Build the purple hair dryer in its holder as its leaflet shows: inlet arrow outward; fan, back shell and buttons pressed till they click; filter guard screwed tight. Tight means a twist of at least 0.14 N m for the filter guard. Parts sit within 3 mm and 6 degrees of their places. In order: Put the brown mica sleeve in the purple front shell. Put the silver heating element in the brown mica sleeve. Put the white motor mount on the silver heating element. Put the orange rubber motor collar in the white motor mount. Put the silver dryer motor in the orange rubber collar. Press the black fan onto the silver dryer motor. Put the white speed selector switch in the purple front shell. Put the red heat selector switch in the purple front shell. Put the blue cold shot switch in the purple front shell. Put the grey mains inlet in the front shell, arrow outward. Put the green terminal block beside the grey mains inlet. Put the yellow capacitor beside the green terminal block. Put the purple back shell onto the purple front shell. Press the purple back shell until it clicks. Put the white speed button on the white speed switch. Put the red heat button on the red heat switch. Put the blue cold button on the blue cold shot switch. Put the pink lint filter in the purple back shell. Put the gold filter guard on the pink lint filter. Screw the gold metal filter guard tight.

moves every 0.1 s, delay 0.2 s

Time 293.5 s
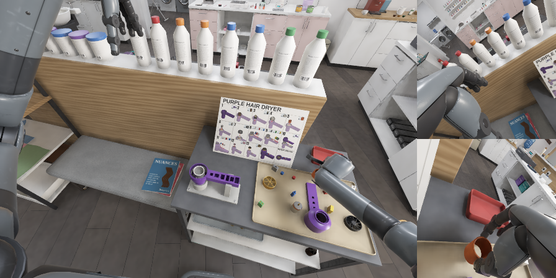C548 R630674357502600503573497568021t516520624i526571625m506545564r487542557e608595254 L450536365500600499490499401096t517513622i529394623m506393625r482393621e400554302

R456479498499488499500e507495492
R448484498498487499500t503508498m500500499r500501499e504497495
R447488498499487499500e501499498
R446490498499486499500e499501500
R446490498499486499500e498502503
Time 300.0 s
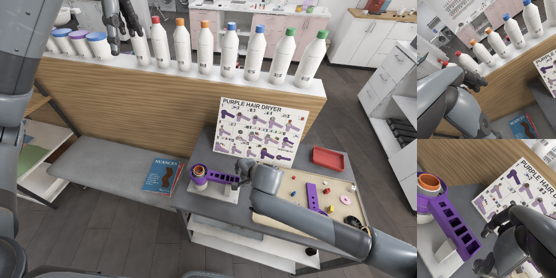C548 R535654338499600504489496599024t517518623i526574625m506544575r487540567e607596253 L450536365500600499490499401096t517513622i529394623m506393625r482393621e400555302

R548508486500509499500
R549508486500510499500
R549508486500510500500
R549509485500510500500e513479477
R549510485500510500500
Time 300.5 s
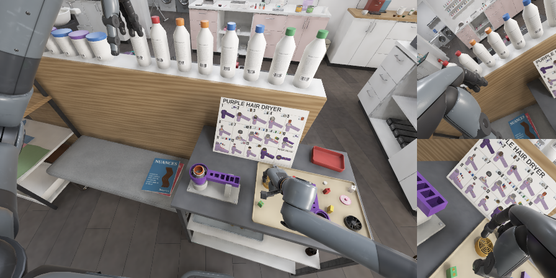C548 R562658330499600504507496600024t517518623i526574625m506544575r487540567e617588237 L450536365500600499490499401096t517513622i529394623m506393625r482393621e400555302

R548511486500509500500
R543514488500509500500
R537518490500508499500
R526519492500506499500
R514519495
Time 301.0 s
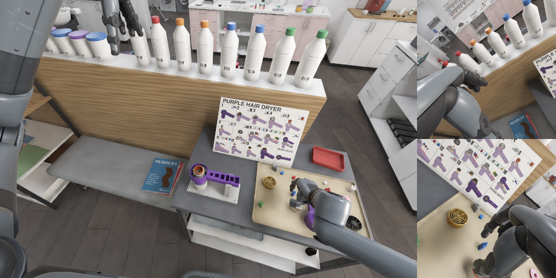C548 R587664323499600504525497597024t517518623i526574625m506544575r487540567e621579225 L450536365500600499490499401096t517513622i529394623m506393625r482393621e400554302

R506513499500501500500
R502506499
hold
R499500500
hold
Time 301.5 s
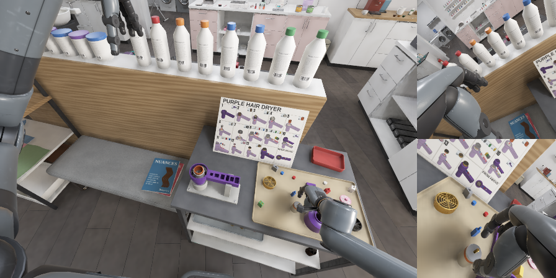C548 R595671321500600504530497595024t517518623i526574625m506544575r487540567e620582223 L450536365500600499490499401096t517513622i529394623m506393625r482393621e400554302

R500502500
R500505500
R500509500e498505503
R500512501e496507503
R499513501e495509502
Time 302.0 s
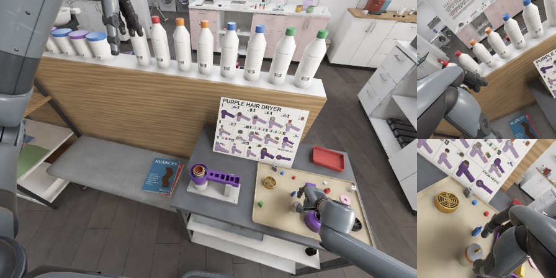C548 R595672321500600504530497595024t517518623i526574625m506544575r487540567e619583223 L450536365500600499490499401096t517513622i529394623m506393625r482393621e400554302

R499512500t500501500
R500508500t500505500i500496500
R500505500
Rt500504500i500496500
Rt500499500i500496500
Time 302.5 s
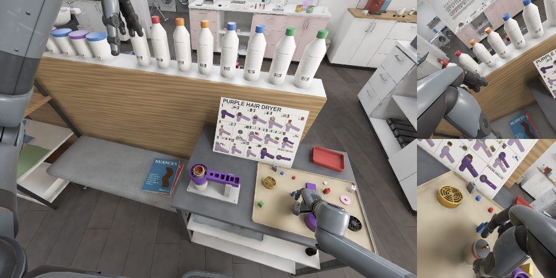C548 R595679321500600504530497595022t517520623i526573625m506544575r487540567e617586223 L450536365500600499490499401096t517513622i529394623m506393625r482393621e400554302

Ri500496500
Rt500504499
Rt501510498i500493498m500500497r500500497
Rt501509499
Rt501509499i500493498m500500497r500500497
Ri499492498m500500497r500500497
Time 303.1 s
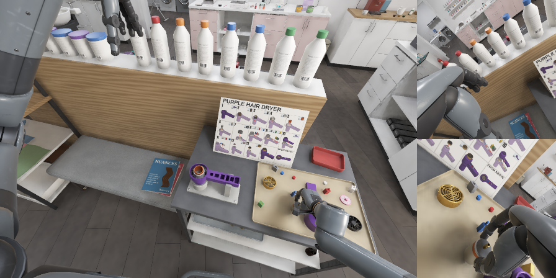C548 R595679321500600504530497595017t517522623i525568625m506544574r487540566e617587223 L450536365500600499490499401096t517513622i529394623m506393625r482393621e400555302

R500499500m500500497r500500497
R500497500t501509498i499491498m500500497r500500497
R500492500t501510498m500500497r500500497
R500486500m500500497
R500484500t502510498i499490497m500500497r500501498
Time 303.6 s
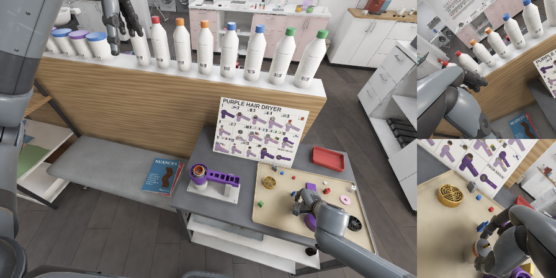C548 R595678321500600504530497595016t516523623i525568625m506544568r487540560e617586223 L450536365500600499490499401096t517513622i529394623m506393625r482393621e400554302

R500484499t502511498i499489497m500500497r500501498
R499489499t503513497i499487496m500501498
Rt503515497i499486496r500501499
R500499500t503517496i499484495
Rt503518496i499483495r500501499
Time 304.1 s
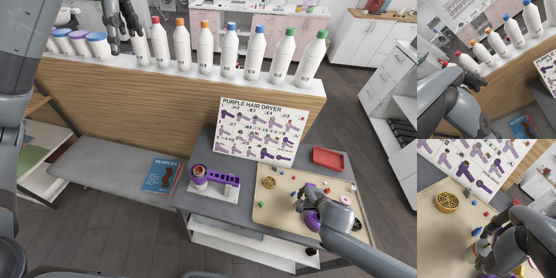C548 R594672321500600504530496595016t516524623i525567625m506545564r487541557e620582223 L450536365500600499490499401096t517513622i529394623m506393625r482393621e400555302

hold
R497491501500498499500
R492478502500496499500
R482469505500491499500e510479508
R469467508500486499500e510479513
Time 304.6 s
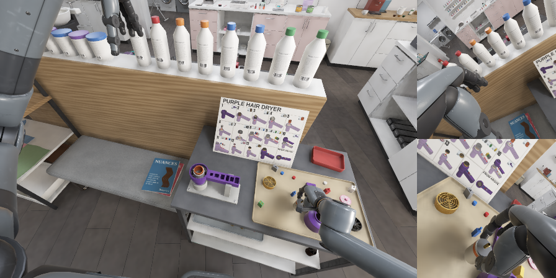C548 R594671321500600504529496596015t516524623i525568625m506545564r486542556e620581223 L450536365500600499490499401096t517513622i529394623m506393625r482393621e400554302

R459470511500483499500
R454475512500481499500
R452480513500481498500
R450483513500482498500
R449485514500482499500
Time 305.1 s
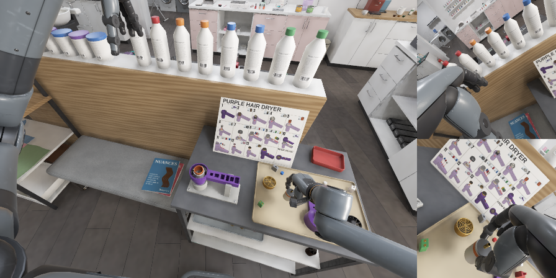C548 R575654326502600504500496600015t516524623i525567625m506545564r486542556e623575232 L450536365500600499490499401096t517513622i529394623m506393625r482393621e400554302

R450485514500482499500
R450486513501482499500e491509532
R450486513501482499500e489508534
R449485514501482499500e486508537
R450485514501482499500e484506538
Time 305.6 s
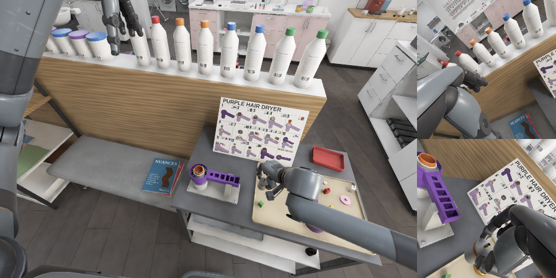C548 R548647333504600506467496594015t516524623i525567625m506545564r486542556e618581249 L450536365500600499490499401096t517513622i529394623m506393625r482393621e400554302

R450485513501482499500t505517495
R450485513501482499500
R450486514502482499500
R450486513502482499500
R450488513502482500500
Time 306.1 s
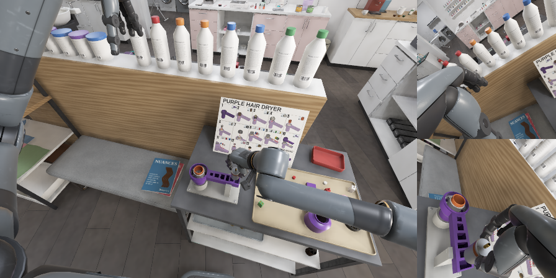C548 R521639341505599509437496578015t517524623i525568625m506545564r486542556e607584270 L450536365500600499490499401096t517513622i529394623m506393625r482393621e400554302

R450492513501482500500
R454500512501483500500e469494532
R460508511502484500500e470496526
R473515508502489500500e477501515
R486518504501494500500
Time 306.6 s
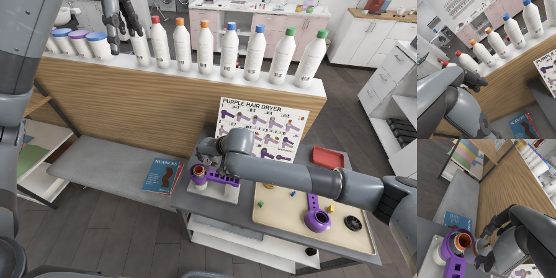C548 R497636348503599513417495556015t517524623i525568625m506545564r486542556e594582285 L450536365500600499490499401096t517513622i529394623m506393625r482393621e400554302

R496514501
hold
R501500499
hold
hold
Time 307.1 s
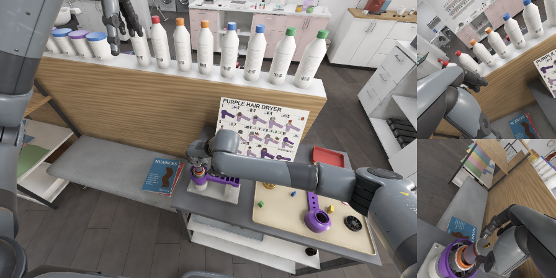C548 R489643350502599514411495546015t517524623i525568625m506545564r486542556e587583289 L450536365500600499490499401096t517513622i529394623m506393625r482393621e400554302

R500501500501500501500
R500502499502500501500
R501503499502500501500
R501503499
R500503499
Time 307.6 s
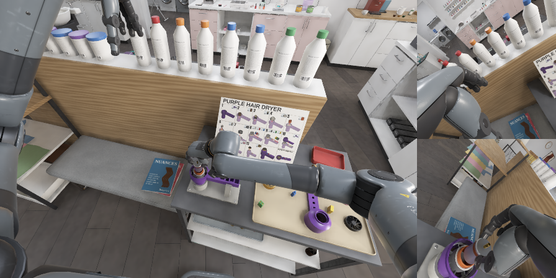C548 R489643350501599516411494546015t517524623i525568625m506545564r486542556e587584288 L450536365500600499490499401096t517513622i529394623m506393625r482393621e400554302

R499503497
R500503499498500500500t502517496
R501504502496500501500
R501506505493500502500
R501508505490500503500
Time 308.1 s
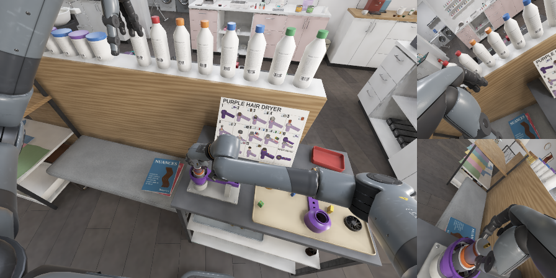C548 R489646350500599515411493546015t517524623i525568625m506545564r486542556e587585288 L450536365500600499490499401096t517513622i529394623m506393625r482393621e400555302

R501509504492500502500
R501511502t504516496
R500511500t502508499i499492498
R500510499t499500500i500501500
R500506499t500499500
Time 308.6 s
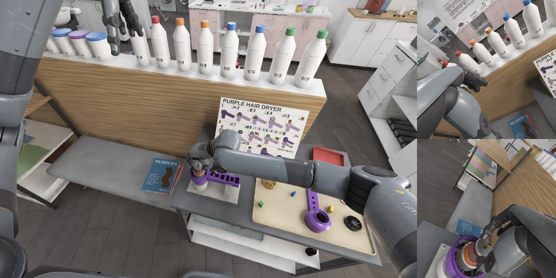C548 R489650351497600504412496547015t516524623i525567625m506545564r486542556e585583290 L450536365500600499490499401096t517513622i529394623m506393625r482393621e400554302

Rt500499500i500502500
Rt500498500i500502500
Rt500497500i500503500
Rt501496500i501505500m500499504r500499504
Rm500498507r500499505
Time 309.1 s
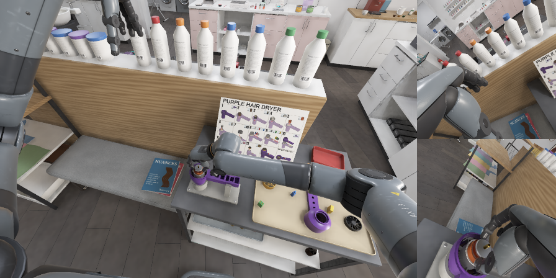C548 R489653351497600504412496547020t516521623i526571625m506545564r486542556e584585290 L450536365500600499490499401096t517513622i529394623m506393625r482393621e400554302

Rm500499508r500499505
R501494500500501500500m500500506r500499505
R504482499500504500500r500499505
R512472496500508500500t500495500i500504500m500500502
R526470491500512500500r500500502
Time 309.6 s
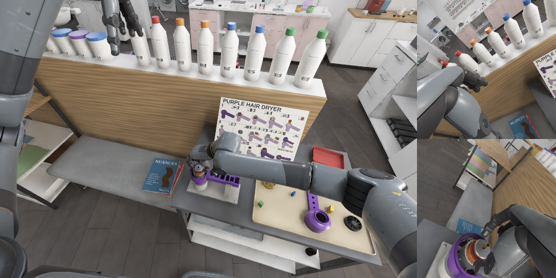C548 R490651351497600504412496548025t517518623i526575625m506544573r487541564e584585290 L450536365500600499490499401096t517513622i529394623m506393625r482393621e400555302

R539475488500516500500t500496500i500504500m500500501
R548485486499518500500t500494500i500505500
R551496485499518500500t500496500e535497467
R552504485499518500500t500494500i500506500
R552509485499518499500
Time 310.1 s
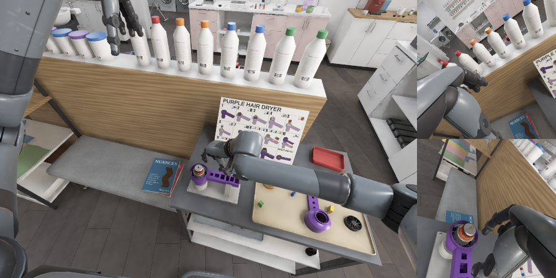C548 R510639345498600504430495571036t516510623i527582625m506544575r487540566e603583276 L450536365500600499490499401096t517513622i529394623m506393625r482393621e400555303

R551512485500517499500
R550513485500517500500
R550514485499518500500
R551514485499518500500
R551513486500518500500e515490465
